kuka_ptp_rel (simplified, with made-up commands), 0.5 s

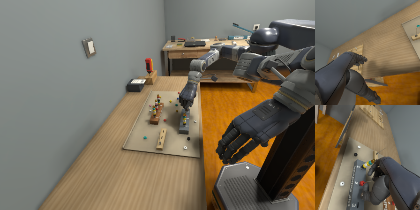R joints 75 82 -96 115 84 -51 -12, 428 -208 907, 6 -4 -100, 64 77 0, 12, tips 17 27 106, 17 66 108, 7 43 74, -9 41 66, -22 39 59. L joints -49 97 60 116 -75 -99 -63, 442 229 1088, 0 0 -100, -100 0 0, 96, tips 15 12 123, 21 -106 124, 4 -106 125, -13 -107 122, -28 -104 102. Torso joints 539. Base. Camera 669 457 1402, -9 -83 -55, -98 15 -8

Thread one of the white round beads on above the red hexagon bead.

R: PTP_REL {A1 4.16, A2 -2.88, A3 -5.64, A4 4.03, A5 -0.89, A6 4.23, A7 -22.25}
R: GRIP(12.1)
L: PTP_REL {A1 0.03, A2 0.11, A3 -0.13, A4 -0.13, A5 -0.12, A6 -0.07, A7 0.07}
SET_torso({t1 -1.0})
